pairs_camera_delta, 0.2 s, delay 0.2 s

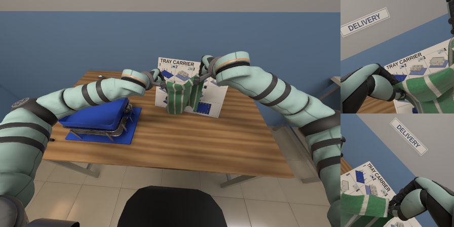R 130 -169 475, -4 19 98, -5 -98 19, 0, tips 12 27 104, 17 38 104, 3 36 104. L -30 -139 525, 42 26 87, 5 95 -31, 0, tips 11 -32 106, 19 -41 105, 5 -42 105. Base. Head 4 44. Camera 581, -1 -62 -78

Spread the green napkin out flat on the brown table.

R: position x=+19 y=-15 z=+45 rotation rx=-0.2 ry=-0.7 rz=+6.8 thumb thumb_x=+2 thumb_y=+19 thumb_z=-7 index index_x=-1 index_y=-11 index_z=-6 middle middle_x=+1 middle_y=-4 middle_z=-3 | L: position x=-14 y=-50 z=+13 rotation rx=+6.2 ry=-11.1 rz=+6.3 thumb thumb_x=+4 thumb_y=-24 thumb_z=-10 index index_x=-4 index_y=+15 index_z=-7 middle middle_x=-1 middle_y=+6 middle_z=-3 | base forward=+0 left=+0 turn_left=+0.0 | head pan=-0.2 tilt=+0.0
